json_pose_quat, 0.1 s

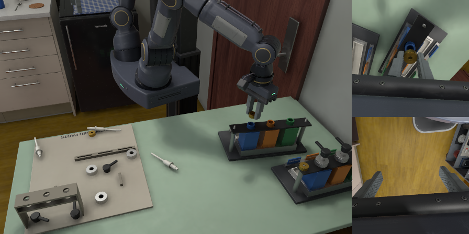R 251 -279 305, 0 0 -100, 0 100 0, 110. L -84 626 176, 0 0 -100, 13 -99 0, 25. Base. Camera 510 1196 775, -37 -69 -62, -88 47 1
{"right": {"position": [0.251, -0.279, 0.305], "rotation": [0.000, 0.000, -1.000, -0.001], "gripper": 0.110}, "left": {"position": [-0.084, 0.626, 0.176], "rotation": [0.001, -0.998, -0.064, 0.001], "gripper": 0.025}, "base": [0.000, 0.000, 0.000]}

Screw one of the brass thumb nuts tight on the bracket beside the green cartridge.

{"right": {"position": [0.250, -0.279, 0.305]}, "left": {"position": [-0.137, 0.644, 0.183], "rotation": [0.003, -0.994, -0.112, 0.005], "gripper": 0.020}}
